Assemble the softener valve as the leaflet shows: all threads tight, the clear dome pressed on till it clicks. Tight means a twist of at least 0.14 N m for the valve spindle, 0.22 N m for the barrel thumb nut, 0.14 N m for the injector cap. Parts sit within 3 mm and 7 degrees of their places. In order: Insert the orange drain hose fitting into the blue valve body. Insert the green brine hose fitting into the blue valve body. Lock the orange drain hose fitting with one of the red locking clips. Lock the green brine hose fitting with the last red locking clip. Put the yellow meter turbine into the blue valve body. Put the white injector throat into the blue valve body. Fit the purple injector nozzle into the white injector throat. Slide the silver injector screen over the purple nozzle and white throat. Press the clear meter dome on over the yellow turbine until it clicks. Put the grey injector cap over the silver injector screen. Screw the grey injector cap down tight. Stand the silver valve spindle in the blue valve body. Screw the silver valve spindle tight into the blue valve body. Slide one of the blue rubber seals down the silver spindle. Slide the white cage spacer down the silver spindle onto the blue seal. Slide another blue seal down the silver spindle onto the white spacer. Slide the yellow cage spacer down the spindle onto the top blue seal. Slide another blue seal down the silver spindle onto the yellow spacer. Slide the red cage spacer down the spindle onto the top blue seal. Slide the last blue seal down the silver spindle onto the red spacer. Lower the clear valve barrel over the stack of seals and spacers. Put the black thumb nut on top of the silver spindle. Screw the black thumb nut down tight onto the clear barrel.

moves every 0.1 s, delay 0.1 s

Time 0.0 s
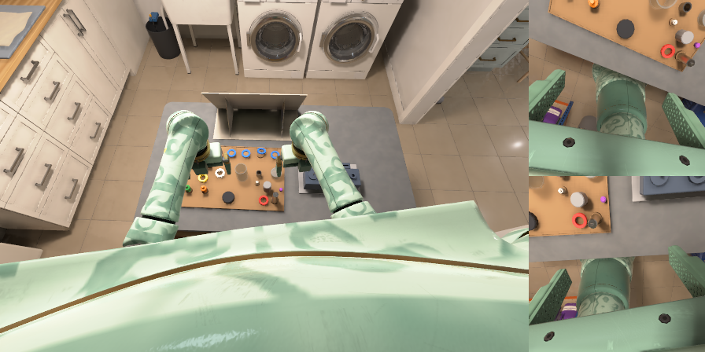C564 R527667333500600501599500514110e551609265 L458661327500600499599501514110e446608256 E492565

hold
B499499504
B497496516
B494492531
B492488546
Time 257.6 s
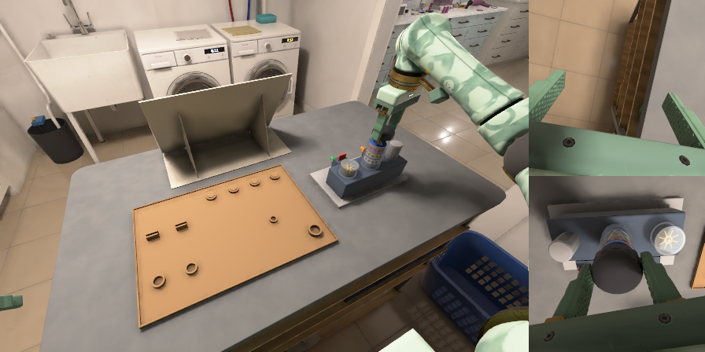C544 R577587380500600500420500440053e603554316 L376614280481591538590500543110e376570188 E475544

R500505500
R500505500
R500504500
R500504499
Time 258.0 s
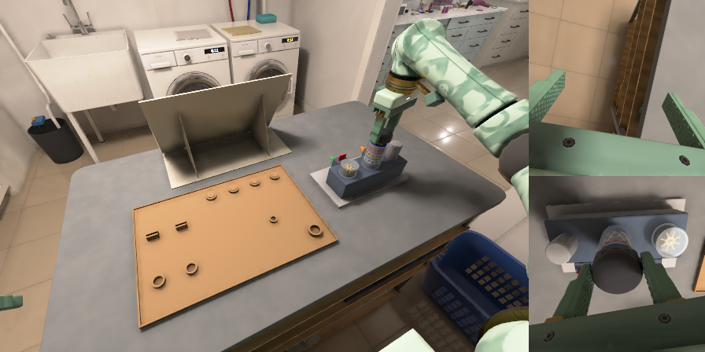C544 R577589380501600499420500440053e602555316 L377614280481591538590500543110e376570188 E475544

R500504499
R500504500
hold
hold
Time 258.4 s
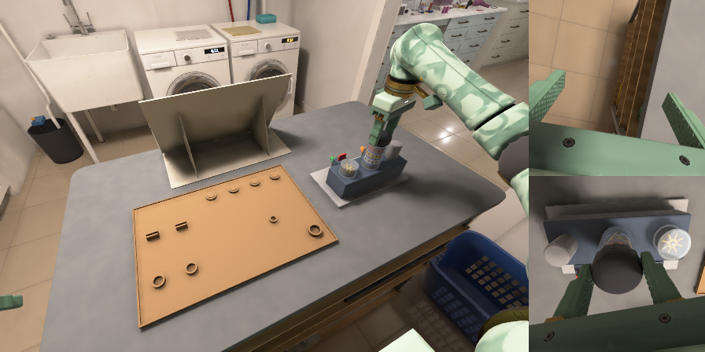C544 R577591380501600499420501440053e602556316 L376614281481591538590500543110e376570188 E475544

R500500500
hold
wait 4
R500500500500521500500
R500500500500543500500
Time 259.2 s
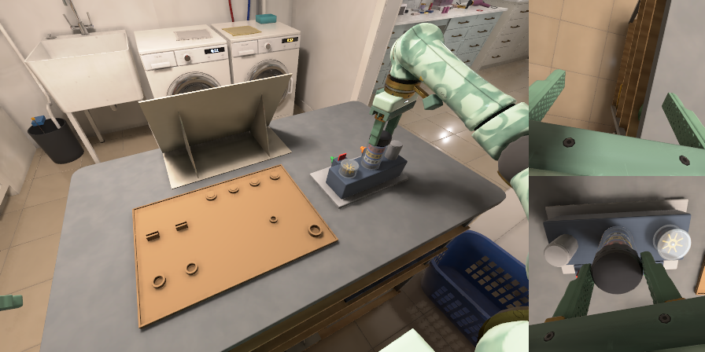C544 R577591380502600499418501442053e602556316 L377614281481591538590500543110e376570188 E475544

R500500500501553500500
R500500500501554499500
R500500500500554499500
R500500500501554499500
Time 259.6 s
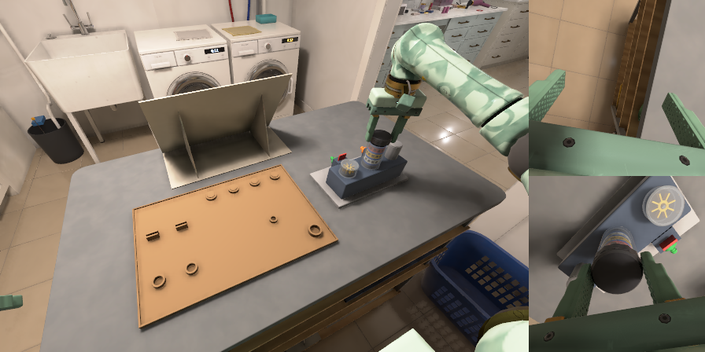C544 R576591380500600499401501515053e604553316 L376614281481591538590500543110e376570188 E475544

R500500500501553499500
R501500500500553498500
R501500500500554498500
R501500500500554498500
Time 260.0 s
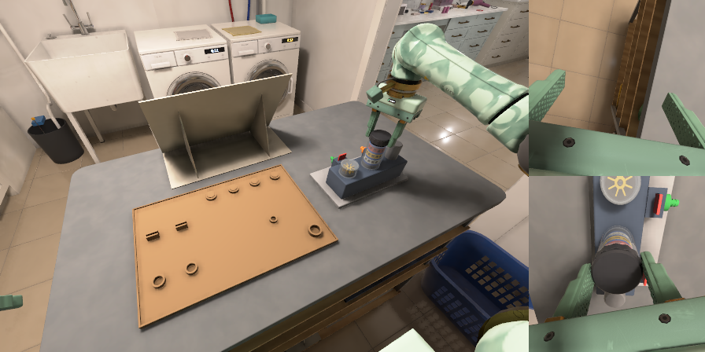C544 R576591380500600500440500580053e605551315 L376614281481591538590500543110e376570188 E475544

R501500500499553498500
R501500500499553499500
R501500500499554499500
R501500500499554499500
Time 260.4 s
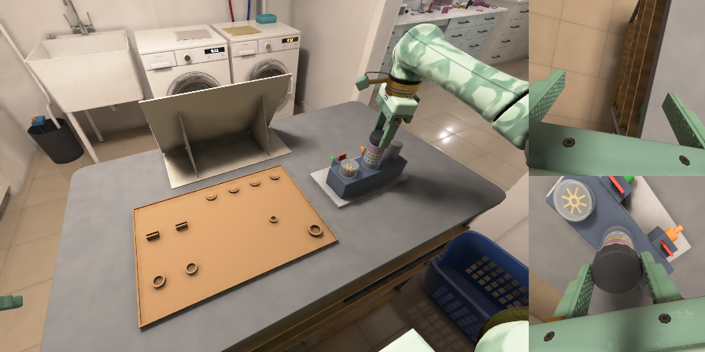C544 R576591380500600500514500599053e606548315 L377614281481591538590500543110e377570188 E475544

R501500500499554499500
R501500500499554499500
R501500500499553499500
R501500500499553499500
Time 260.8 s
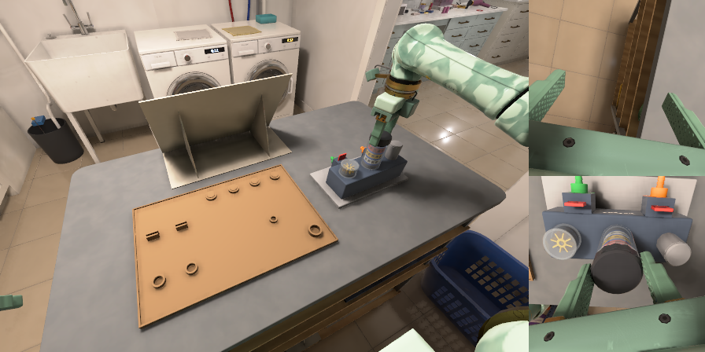C544 R576591380501600500580500560053e606546315 L377614280481591538590500543110e377570188 E475544

R501500499500554499500
R501500499500554499500
R501500500500553499500
R501500500500553499500
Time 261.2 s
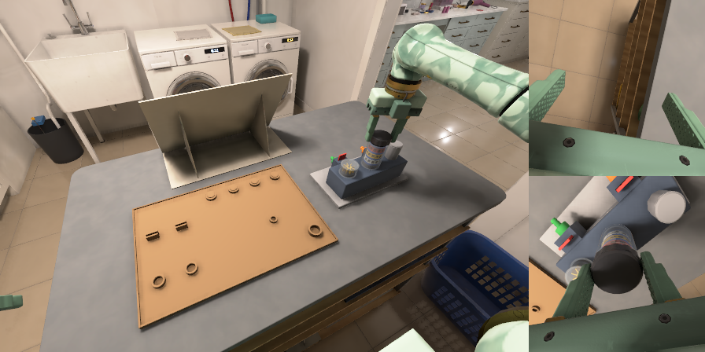C544 R576591380500600499599500486053e606545315 L377614280481591538590500543110e377570188 E475544

R501500500500554499500
R501500500499554499500
R501500500499554499500
R501500500499550498500
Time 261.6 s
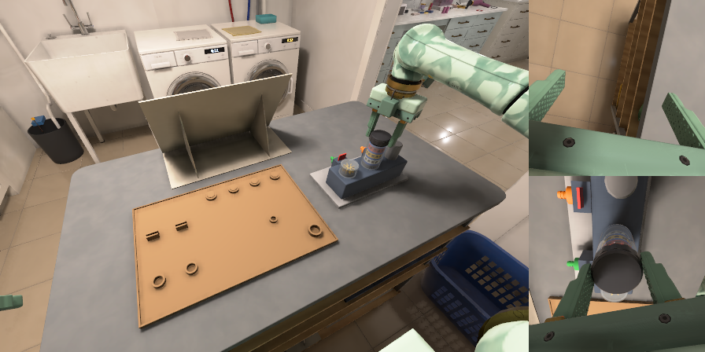C544 R576591380500600500561500420053e607543315 L377614281481591538590500543110e377570188 E475544

R500500500499532499500
R500500500499512499500
hold
hold
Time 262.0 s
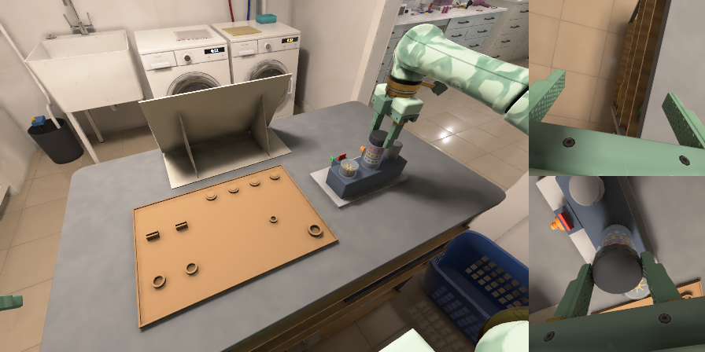C544 R576591380500600500526500403053e607543314 L377614281481591538590500543110e376570188 E475544

R500500500499477499514
R500500500499455500509
R500500500499444500500
R500500499499444500500
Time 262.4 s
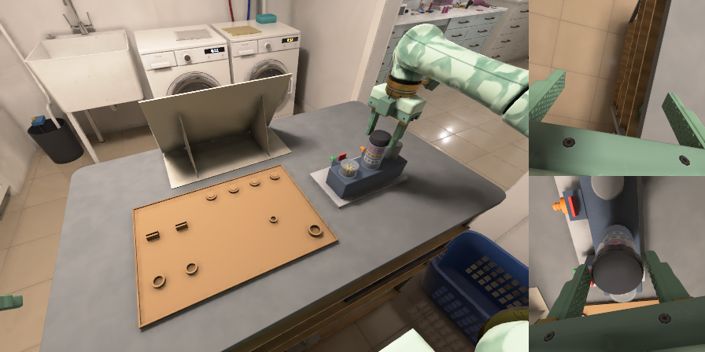C544 R577591380500600499562499422062e607543314 L377614280481591538590500543110e376570188 E475544

R500500499500444500500
R500499500500445500500
R500499500500445501500
R500500499500445501500
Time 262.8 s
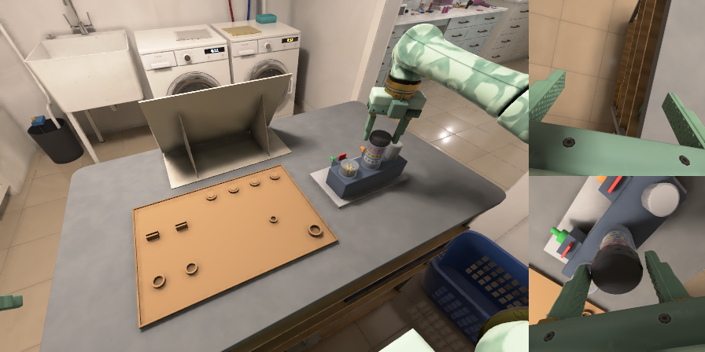C544 R576591380501600499600499491062e606545315 L376614280481591538590500543110e376570188 E475544

R500500499500445500500e500501500
R500500500500445500500
R500499500500445501500
R500500499500445501500
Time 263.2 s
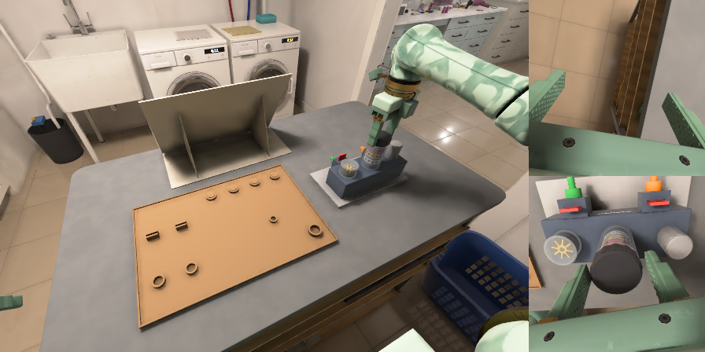C544 R576591380501600499575500566062e606546315 L376614280481591538590500543110e377570188 E475544

R500499499500444500500
R500499500500444500500
R500500500500445501500
R500500499500445501500
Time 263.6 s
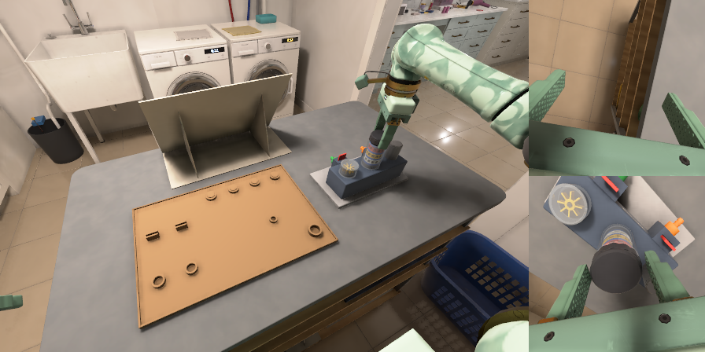C544 R576591380501600499504501600062e606548315 L377614280481591538590500543110e376570188 E475544

R500500499500445501500
R500500499500445500500
R500499500500445500500
R500499499500445501500
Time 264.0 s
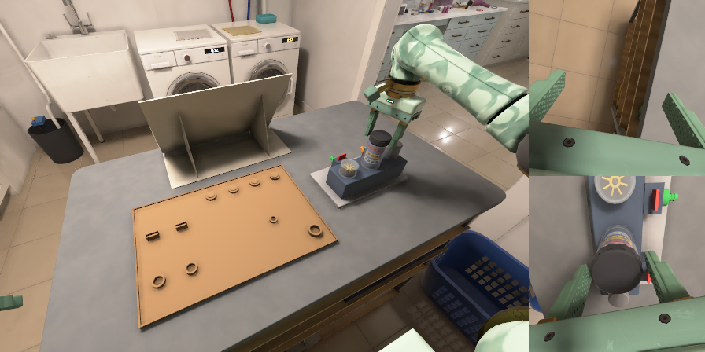C544 R576591380501600499431501572062e605551315 L377614280481591538590500543110e376570188 E475544

R500500499500445501500
R500500499500445501500
R500500500500445500500
R500499500500445501500
